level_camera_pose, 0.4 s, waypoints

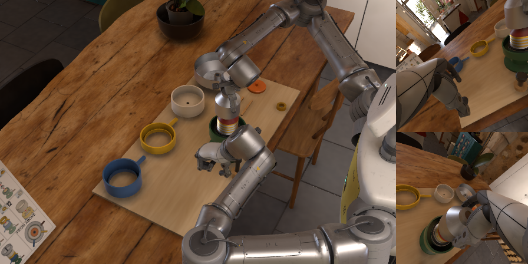R 91 1135 1230, 0 100 0, -18 0 98, 78, tips 11 4 134, 26 99 136, 7 98 135, -11 47 60. L 33 1192 973, 0 100 0, 87 0 -49, 27, tips 15 -20 122, 17 -80 123, 7 -47 80, -11 -43 71. Base. Camera 1396, -1 72 69, 100 1 0
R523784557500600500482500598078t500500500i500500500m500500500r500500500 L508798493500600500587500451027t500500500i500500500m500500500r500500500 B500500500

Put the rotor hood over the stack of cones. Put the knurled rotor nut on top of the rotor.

R523784557500600500482500598064t496521499i499492501m500489499 L508798493500600500587500451042t497512510i502484510m498493525
